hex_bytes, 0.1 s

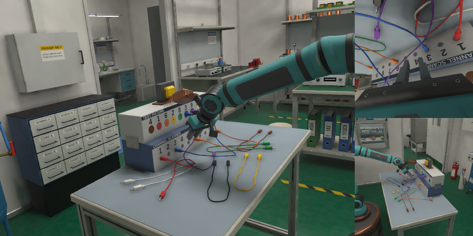R 31 372 1085, -39 75 54, -82 -1 -57, 24. Camera 481, -2 26 97, 100 9 0

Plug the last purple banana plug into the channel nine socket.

82C7457F78F8885944C92
